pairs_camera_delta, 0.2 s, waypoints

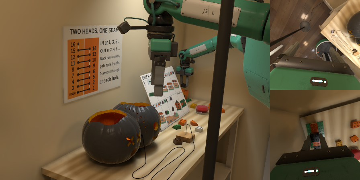R 340 -40 2220, 2 94 35, 83 18 -53, 30. L 55 -11 823, -5 97 24, -1 -24 97, 110. Base. Camera 1345, 5 -97 -24

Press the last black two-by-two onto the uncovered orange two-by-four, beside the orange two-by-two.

R: position x=-1 y=+0 z=+0 rotation rx=-0.1 ry=+0.2 rz=+0.0 grip=-30 | L: position x=+0 y=+0 z=+0 | base forward=+0 left=+0 turn_left=+0.0
